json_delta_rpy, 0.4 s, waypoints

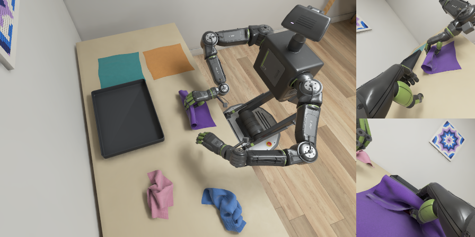R 574 0 813, 71 2 -71, 71 0 71, 11, tips 15 34 124, 21 61 125, 4 59 125, -12 56 121, -28 58 110. L 573 239 844, 18 -39 -90, -39 81 -43, 32, tips 15 -24 125, 21 -70 126, 4 -70 125, -13 -71 122, -28 -73 109. Base. Camera 861 637 1835, -17 -49 -85, -95 32 0

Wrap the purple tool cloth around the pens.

{"right": {"position": {"x": -3.1, "y": -0.3, "z": 0.2}, "rotation": {"roll": 0.2, "pitch": -4.1, "yaw": 0.0}, "grip": 0.10, "thumb": {"thumb_x": -0.2, "thumb_y": -0.2, "thumb_z": 1.0}, "index": {"index_x": 0.0, "index_y": -1.0, "index_z": -0.2}, "middle": {"middle_x": 0.0, "middle_y": -0.2, "middle_z": -0.9}, "ring": {"ring_x": 0.0, "ring_y": -1.0, "ring_z": 0.0}, "little": {"little_x": 0.1, "little_y": -0.5, "little_z": -0.1}}, "left": {"position": {"x": 0.0, "y": -0.1, "z": 0.1}, "thumb": {"thumb_x": 0.1, "thumb_y": 0.1, "thumb_z": 0.0}, "index": {"index_x": 0.0, "index_y": -0.1, "index_z": 0.0}, "middle": {"middle_x": 0.0, "middle_y": -0.1, "middle_z": 0.0}, "little": {"little_x": 0.1, "little_y": 0.4, "little_z": 0.0}}, "base": {"forward": 0.0, "left": 0.3, "turn_left": 0.0}}
